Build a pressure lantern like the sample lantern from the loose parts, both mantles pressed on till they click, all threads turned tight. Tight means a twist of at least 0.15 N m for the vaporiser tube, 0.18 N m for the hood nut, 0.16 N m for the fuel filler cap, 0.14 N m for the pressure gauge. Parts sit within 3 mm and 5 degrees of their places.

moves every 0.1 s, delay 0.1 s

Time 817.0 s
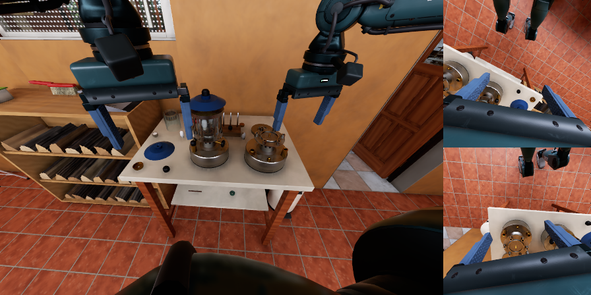C540 R549553329501600500403501477110e604493279 L469543300499600500403500476110e403501270

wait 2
R502499500500502500500
R504498500501504500500
R507497500502506500500
R510496500502508499500
R513495499502511499500e505498489
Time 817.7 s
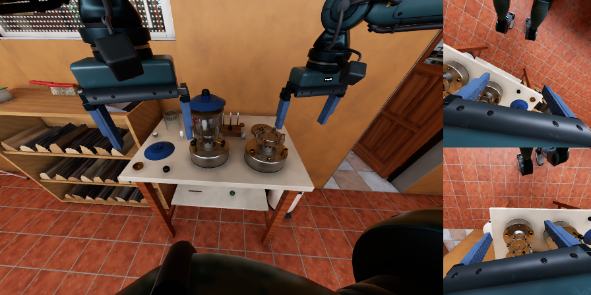C540 R552552329501600502401502486110e606494276 L469543300499600500403500476110e403501270

R515494499502513500500e506498486
R518493498503515500500e508499485
R520493498504517500500e509501483
R521493497504520500500e510502481
R523492496504522501500e511503480
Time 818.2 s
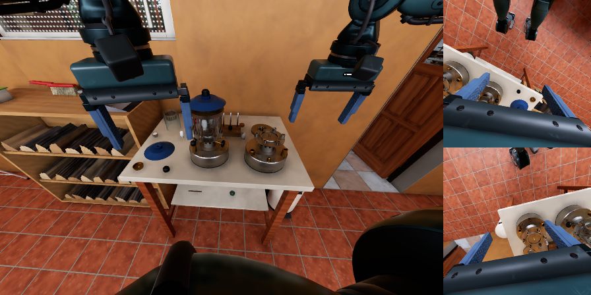C540 R562548328502600507401501516110e610494268 L469543300500600500403500476110e403501270

R524492495504523502500e512504479
R525494494504524503500e512507478
R525495493504525503500
R525496492504527504500
R524498491504528505500
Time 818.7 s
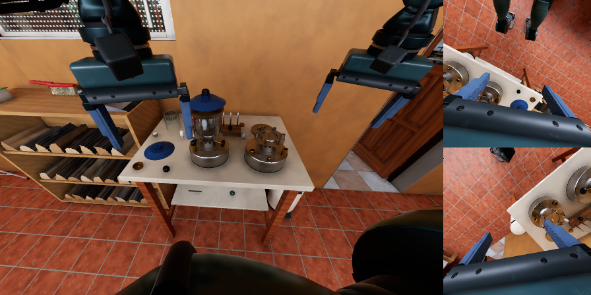C540 R575545325501599514419493558110e617498256 L469542300500600500403500476110e403501270

R522500490503528506500
R520501490503528507500
R519503490502528508500e512519481
R517504491502528508500e513523485
R513506492502527509500e512524487
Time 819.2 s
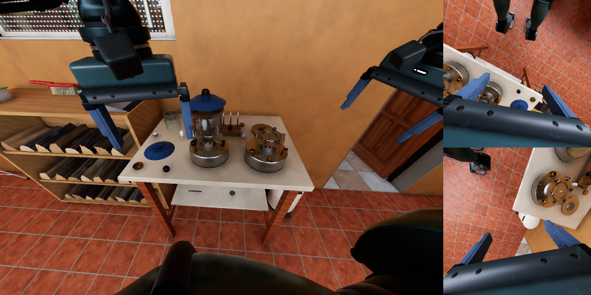C540 R586546319497598520461480590110e624508245 L469542300500600500403500476110e403501270

R510507492501527510500e510524488
R507508493500526510500e509524491
R505509495500525510500e509526494
R502509496500524510500e508526496
R499508497500523510500e506524499
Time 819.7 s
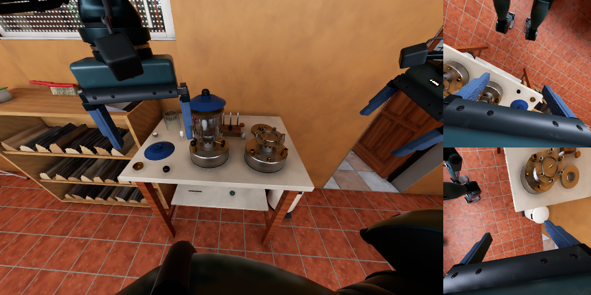C540 R589550316489596525511476596110e629522240 L469543300500600500403500476110e403501270

R497508498499522510500e506526502
R495508500499521510500e505525505
R493507501499520509500e504522506
R492505501498518509500e503519507
R491504501498517508500e502517509
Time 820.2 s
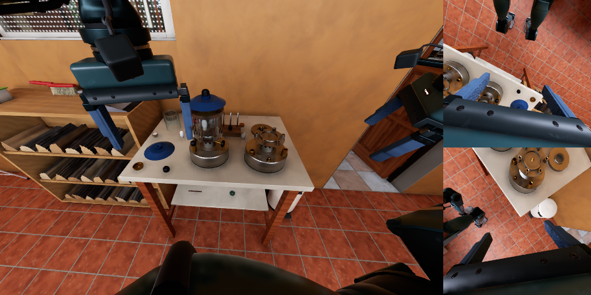C540 R586554316482594529550483585110e632534242 L469543300500600500403500476110e403501270

R490503502499516507500e501515511
R490502503499515507500e501514511
R490501503499514507500e501512510
R490501502499513506500e501510511
R491500502499512505500e501507510
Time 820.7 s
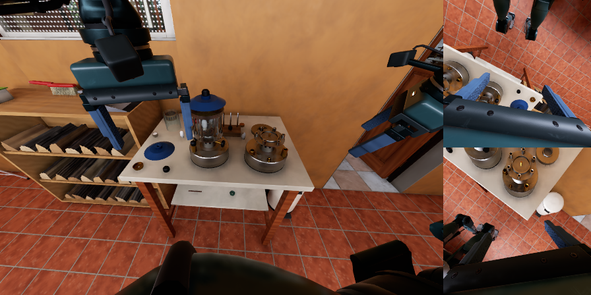C540 R581555317480592533571491570110e632540247 L469543300499600500403500476110e403501270

R492499502499511504500e500505510
R492499502499510504500e499505509 Le501501501
R493499502500508503500e498504507
R494498502500507503500e498503507
R495499501500507502500e499503506
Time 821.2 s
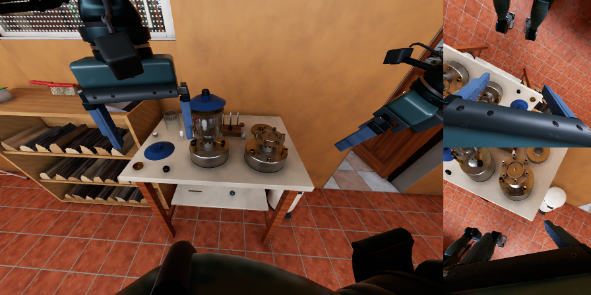C540 R576554318479591536584498554110e632544252 L469543300499600500403500476110e403501270

R496499501500506502500e498502506
R496499501500504502500
R497499501500502501500
R499499501500502500500
R500500500500501500500
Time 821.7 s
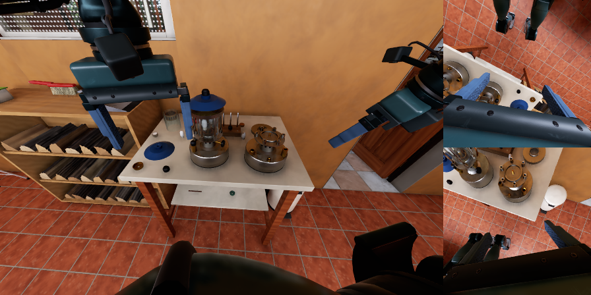C540 R575554319480591537588500548110e631544254 L469542300499600500403500476110e403501270

hold
hold
L495501498499494499500
L489502496498488499500
L481503493498481498500
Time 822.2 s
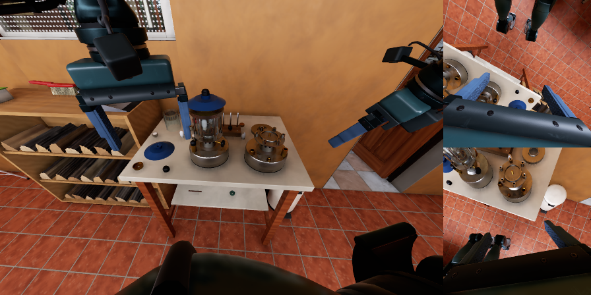C540 R575554319480591537588500548110e631544254 L467543299500600499405500468110e401502269

L476503491497475498500e478501481
L473504489497471497500e476502477
L473504489496470497500e475505476
L473504490497470496500e475507474
L472504490497470496500e475508472
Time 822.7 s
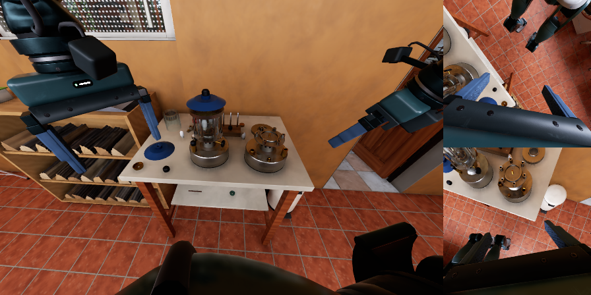C540 R575554319480591537588500548110e631544254 L454545294508600496434502425110e388504257

L472504490497470497500
L472504490498470496500
L472504491499470496500
L472503491499470496500
L472504491499470496500
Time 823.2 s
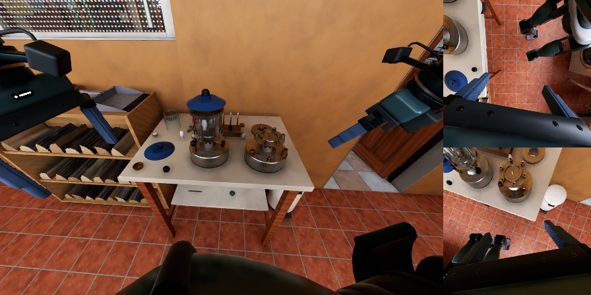C540 R575554319480591537588500548110e631544254 L439547289518598500484503401110e375511240

L472504491500470496500e484516465
L472504491500470495500e487517465
L472504491500470495500
L471504492501470496500
L471504492502470497500
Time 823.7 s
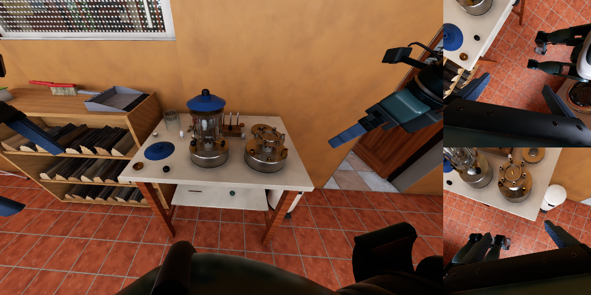C540 R575554319480591537588500548110e631544254 L424550284523596513540502408110e368522222

L471504492502470497500
L471504492502470496500
L470503492503470496500
L469503492503470497500
L470504492503471498500
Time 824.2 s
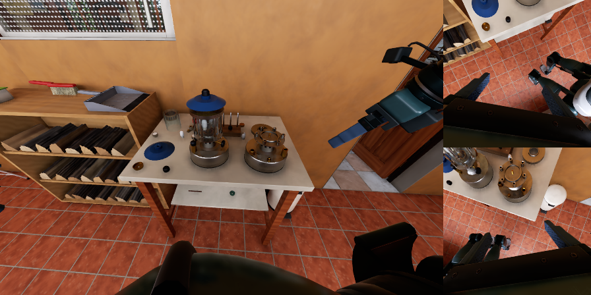C540 R575554319480591537588500548110e631544254 L408552280518594530583502444110e366536206

L470504492503471498500
L470504491504471498500
L472504492504473499500
L478503494502479499500e503516489
L485502496501486499500
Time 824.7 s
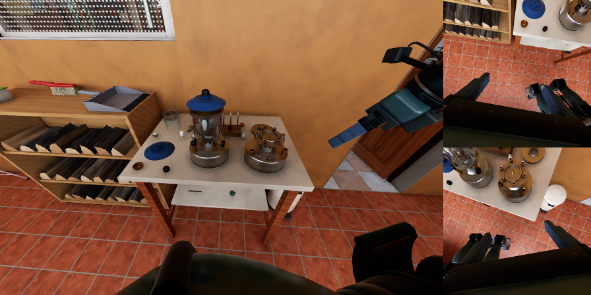C540 R575554319480591537588500548110e631544254 L393554276504591541600500491110e368547197

L492501498501493500500
hold
hold
hold
L501499500500500500500 B500501499
B502504498
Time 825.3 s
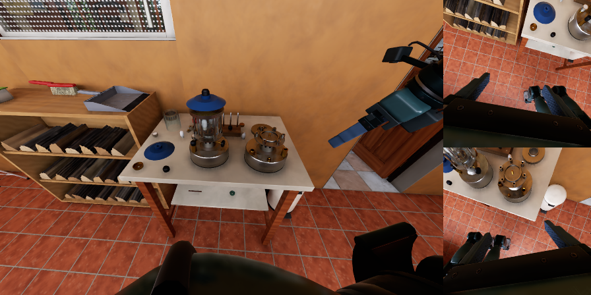C540 R575554319480591537588500548110e631544254 L391554275501591542600500497110e369548196

L500500500 B504508496
B506512493
B508516490
B510520488
B512523486
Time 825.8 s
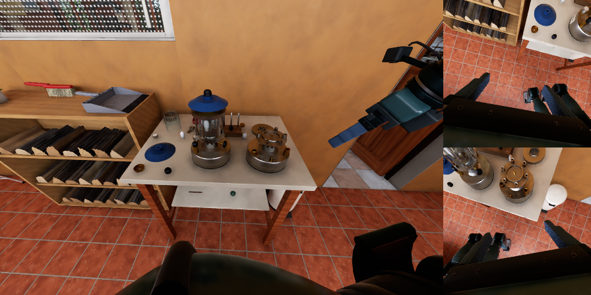C540 R575554319480591537588500548110e631544254 L391554275501590543600500497110e368548196

B513527484
B515530482
B516532481
B518533480
B518535479
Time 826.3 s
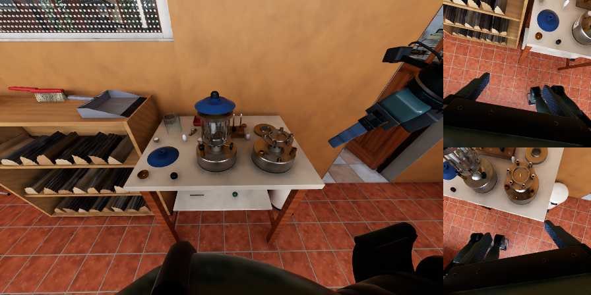C540 R575554319480591537588500548110e631544254 L391554275501591542600500497110e369548196

B519537478
B519538477
B520539477
B520538477
B519537478
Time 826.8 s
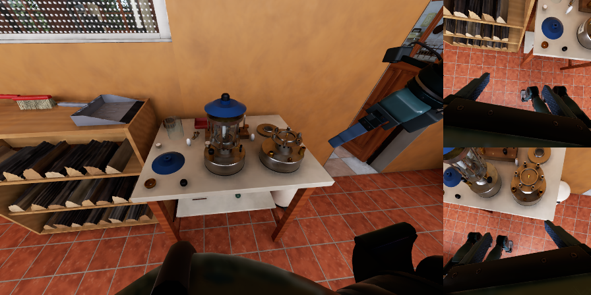C540 R575554319480591537588500548110e633544255 L391554275501591542600500497110e371548194

B518537478
B518535479
B518534480
R500500501 B516531481
B514528483
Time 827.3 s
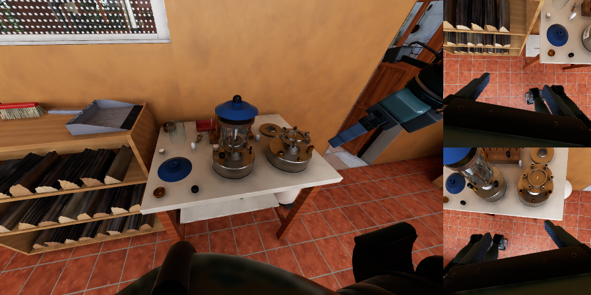C540 R575554319480591537588500548110e632544254 L391554275501591542600500497110e369548196

B513526485
B511522487
B509519488
B507515491
B506511494
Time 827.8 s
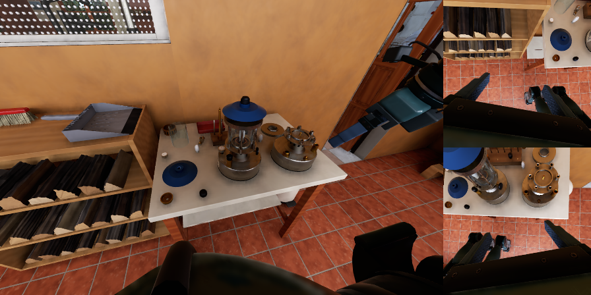C540 R575554319480591537588500548110e631544254 L391554275501591542600500497110e369548196

B504507496
hold
hold
hold
hold
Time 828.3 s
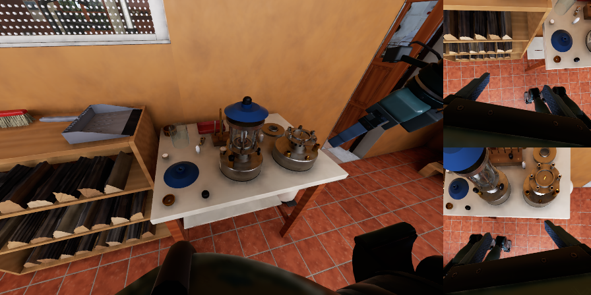C540 R575554319480591537588500548110e631544254 L391554275501591543600500497110e369548196

hold
hold
hold
R502505509498503499486
R503510519496508499500
R505516531494512498500
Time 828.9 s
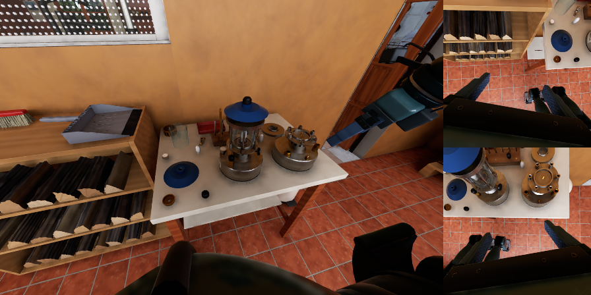C540 R575556323483592536590500543100e631543257 L391554275501590543600500497110e369548196

R507520539492516497500
R508523545490518497500
R508524546490519498500
R507524546490519499500
R507524546490519499500
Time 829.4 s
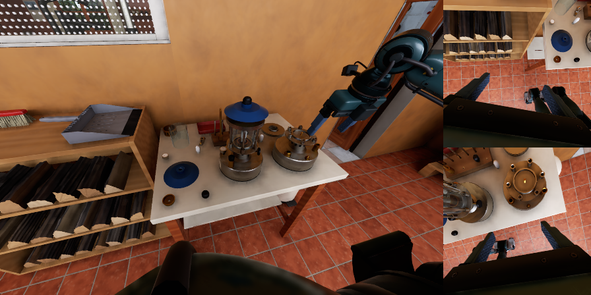C540 R579568346496597522599501512096e625538277 L391554275501590543600500497110e369548196

R507524546490519499500
R507524546491519500500e474494539
R506523545491518501500e471495538
R505520541492517501500
R504517532493513501500
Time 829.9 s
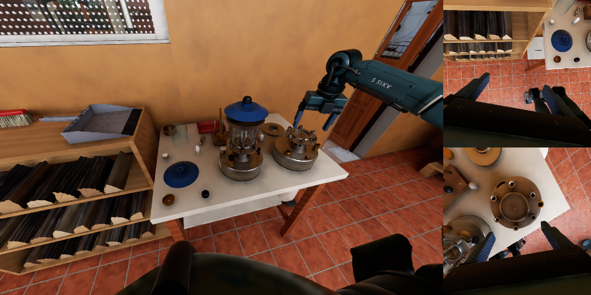C540 R583579367500600506598501481096e614536294 L391554275501590543600500497110e369548196

R503511522496509500500
R502505511499505500500
R500501504500502500500
hold
hold
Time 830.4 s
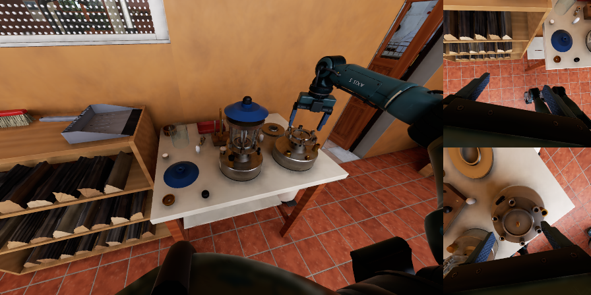C540 R583583375500600500595500470096e604537304 L391554275501591543600500497110e369548196

hold
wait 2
R502507501
R503514501
R503518500
R501517500
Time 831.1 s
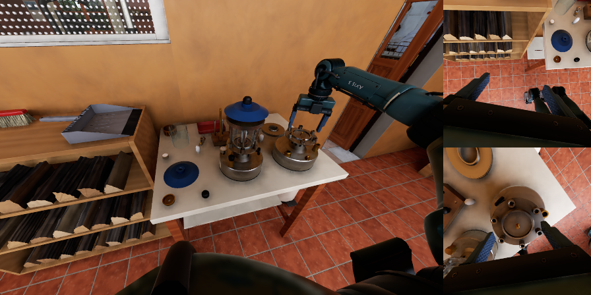C540 R584586376500600500595500470096e605539303 L391554275501591542600500497110e369548196

R500515500
R499512500
R500507500
hold
hold
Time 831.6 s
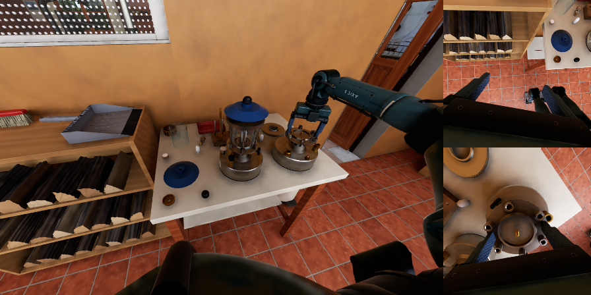C540 R584592376500600500595500470096e605540303 L391554275501590543600500497110e369548196

R500501500500500500473
hold
hold
hold
R501501500
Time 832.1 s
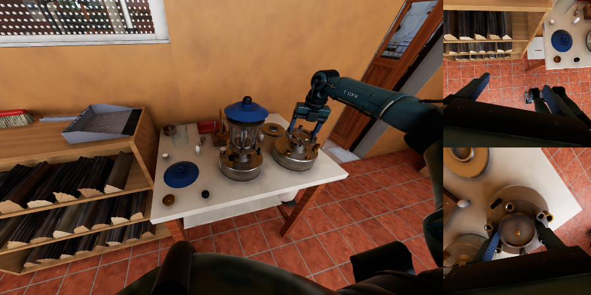C540 R584592376500600500595500470080e605540303 L391554275501591542600500497110e369548196

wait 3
R503501499500497501500
R504501498500493501500
R507501497500488501500
R509501496501485500500
R510501496501485500500
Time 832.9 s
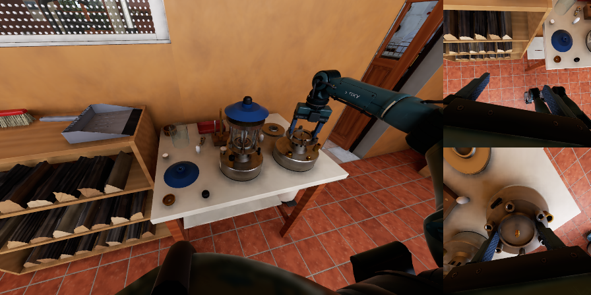C540 R585592375500600499598500479080e607541302 L391554275501590543600500497110e369548196

R511501497501485500500
R511500498501485500500
R512500498501485500500
R511500499501486500500
R511500499501487500500
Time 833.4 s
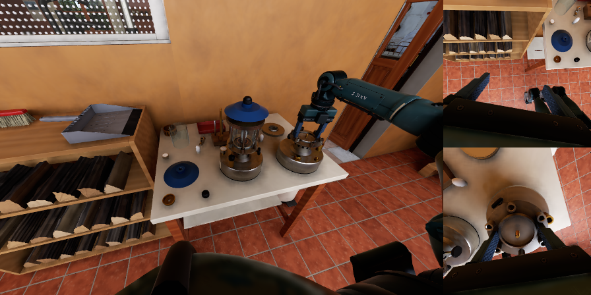C540 R589592372500600499600500505080e609541300 L391554275501590543600500497110e369548196

R509500500501490500500
R507500500501492500500
R506500501501495500500
hold
hold
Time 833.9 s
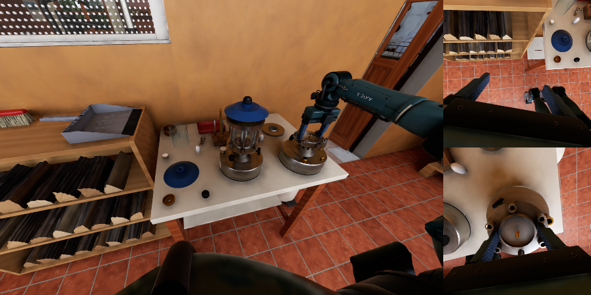C540 R591592371500600499598500518080e610541299 L391554275501590543600500497110e369548196

R501499503501504500512
R499498505501509500500
R497498504500507501500
R498498501500503500500
R499499500
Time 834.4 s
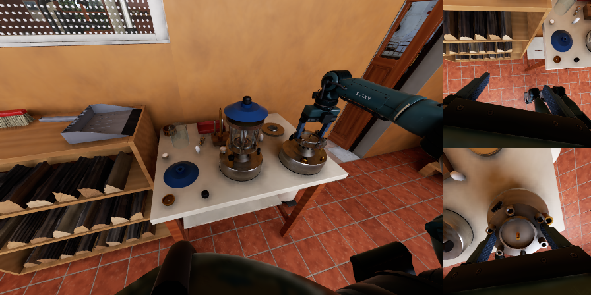C540 R590592372500600500600500510092e609541299 L391554275501591542600500497110e369548196

hold
hold
hold
hold
R500491501
R498481499
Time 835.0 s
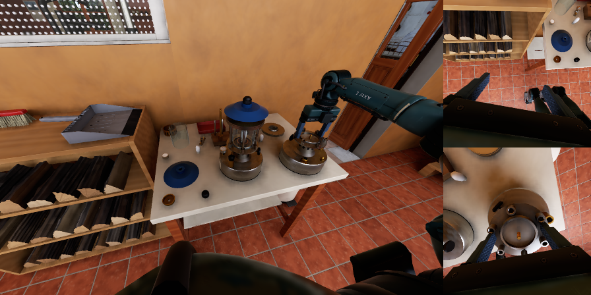C540 R590591372500600500600500509092e609540299 L391554275501591542600500497110e369548196

R489477492500498500500
R479479482500497500500
R470485474500496500500
R463490469500495501500
R460493467500494501500
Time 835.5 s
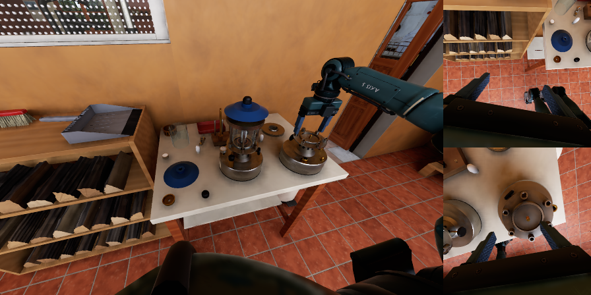C540 R580582364500600500599500514092e612538296 L391554275501591542600500497110e369548196

R459494466499494500500e503495496
R458494467499494500500
R456493469499494500500
R455493471499494500500
R454493473499494501500
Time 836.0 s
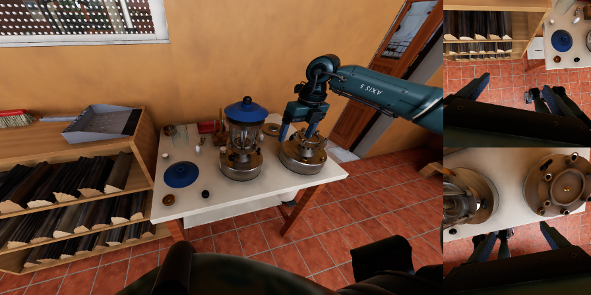C540 R558578346500600500597500525092e611536297 L391554275501591542600500497110e369548196

R454493475500494501500
R452493476500494500500
R451492478499494500500
R451492480499494500500e471491522
R452493481500494501500e467489521
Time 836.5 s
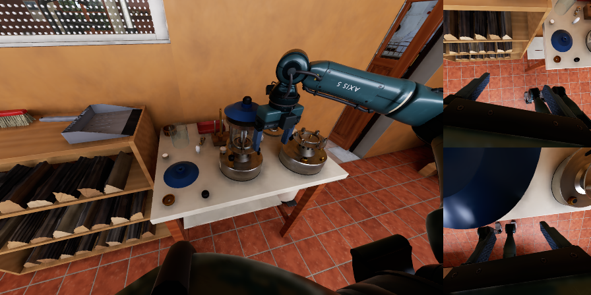C540 R533574334500600500593500536092e599533307 L391554275501591542600500497110e369548196

R451494481500494501500e463491521
R450496482500494500500e461492520
R450501483499493500500
R450508485499493501500
R452515488500493501500
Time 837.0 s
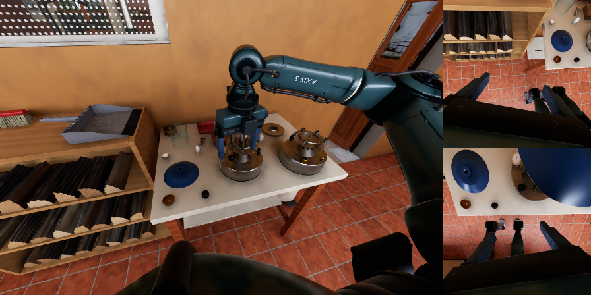C540 R506573324500600500588500547092e578530317 L391554275501591542600500497110e369548196

R454522491500494501500
R456527493500494500500
R459533495500494500500
R461537497500494501500
R463538499500494501500
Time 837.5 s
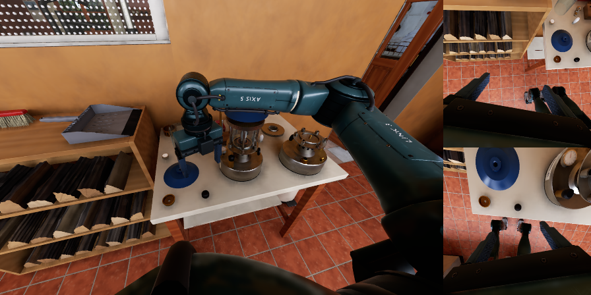C540 R482587320500600500582500557092e555537322 L391554275501591542600500497110e369548196

R464538499500494501500
R464539499501494501500
R464539499501494500500
R465537499500495500500
R468534499500495501500
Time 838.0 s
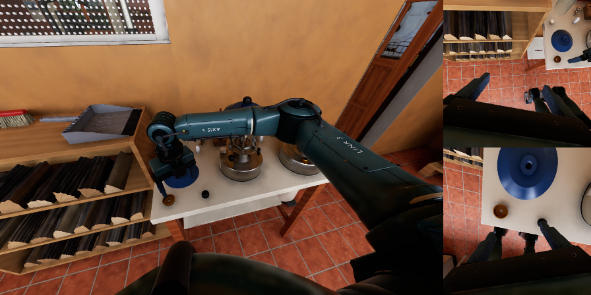C540 R462607319500600500576500566092e535547319 L391554275501591542600500497110e369548196

R475527500501496501500
R483519500501497501500
R492510501
R498503501
R500500500500500500500
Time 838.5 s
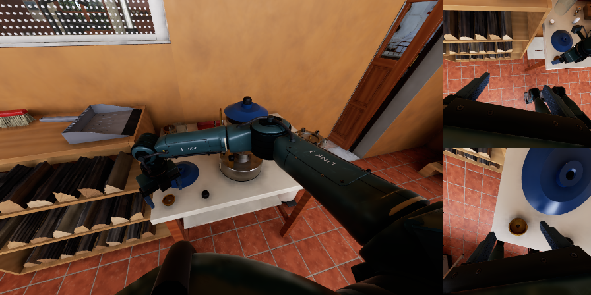C540 R453618319500600500572500569092e527552316 L391554275501591542600500497110e369548196

hold
hold
R500500501500500500474
hold
R500500500
hold
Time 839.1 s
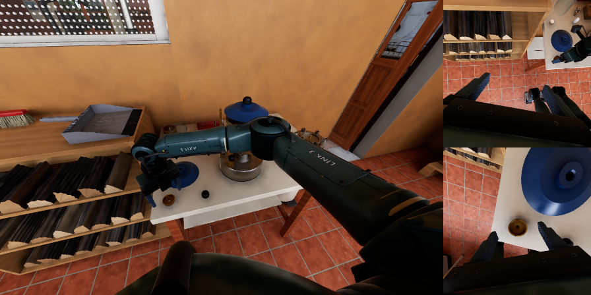C540 R453618319500600500572500569075e527552316 L391554275501591542600500497110e369548196

hold
hold
hold
R501505500
R501510499
R501513499
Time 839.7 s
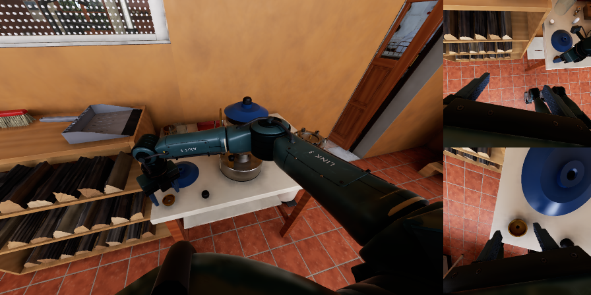C540 R453620318500600500572500569066e527553316 L391554275501591542600500497110e369548196

R501511500
R501507500
hold
hold
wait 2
R500500500500500500473
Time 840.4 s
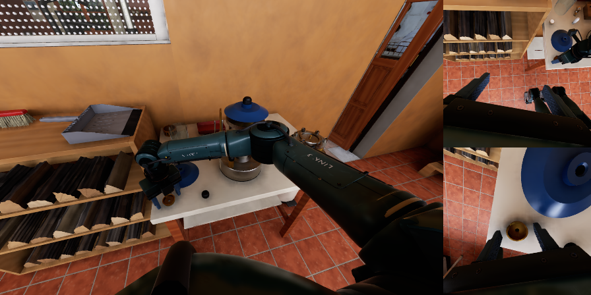C540 R453623318500600500572500570066e527555316 L391554275501591542600500497110e369548196

hold
hold
hold
hold
hold
R500500500500500500495
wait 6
R501490500
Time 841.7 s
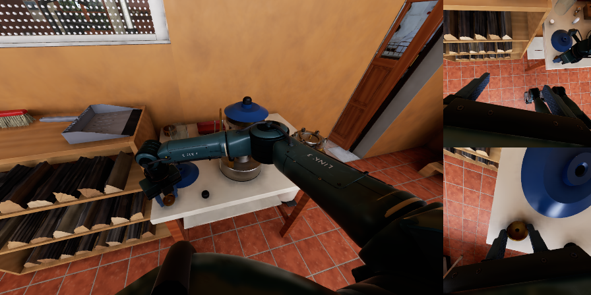C540 R453623318500600500572500569043e527555316 L391554275501591542600500497110e369548196

R503478500500501500500
R515469501500505500500
R528465502500508500500
R537463502500510499500
R539463501500510499500
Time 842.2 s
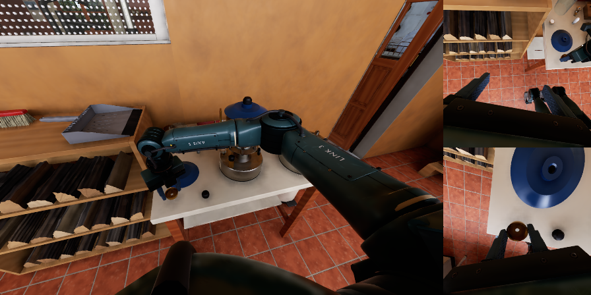C540 R461609319499600500577500563043e539546320 L391554275501591543600500497110e369548196

R540463501500511499500
R541463501499511500500
R541464501499511500500
R541464502499511499500e539478497
R543466504500511499500
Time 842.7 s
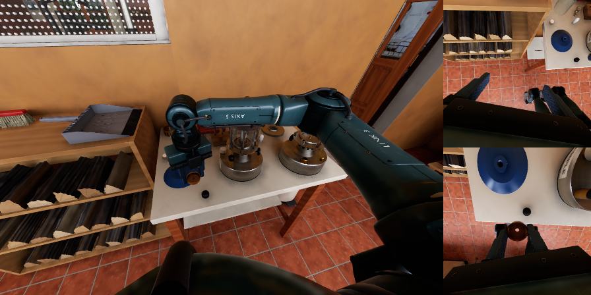C540 R481591319499600500588501548043e557538322 L391554275501590543600500497110e369548196

R545470506500511499500
R548475509499512499500
R550480511499512499500
R551486514500512500500
R551491516500511500500
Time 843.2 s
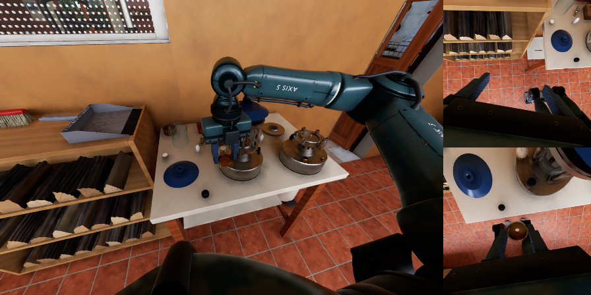C540 R508575324500600500596500526043e585530315 L391553275501590543600500497110e369548196

R552496518500511499500
R551499519500511499500
R551500519500511499500e534502477
R551500520500511500500
R550501522500511500500
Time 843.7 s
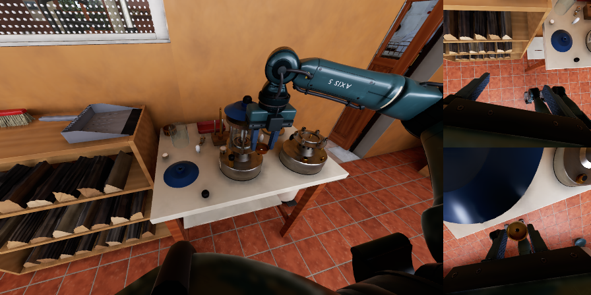C540 R535574333500600500600500506043e605533302 L391554275501591543600500497110e369548196

R549504524500511500500
R548505526500511499500
R546506527500511499500
R545508529500510499500
R543509531500510500500
